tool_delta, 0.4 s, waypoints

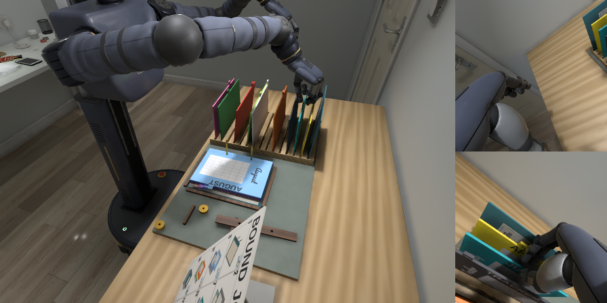R 231 403 708, 0 100 -1, 94 -1 -33, 7, tips 15 36 125, 24 58 125, 6 58 125, -10 40 66, -21 39 59. L 190 329 1038, 0 100 0, -96 0 29, 96, tips 15 12 123, 21 -106 124, 4 -106 125, -12 -107 122, -28 -104 102. Base. Camera 578, -1 65 76, 100 2 0

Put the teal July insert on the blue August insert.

R500499517500500500501t500500500i501500500m500500500r500500500l500499500 L500500500
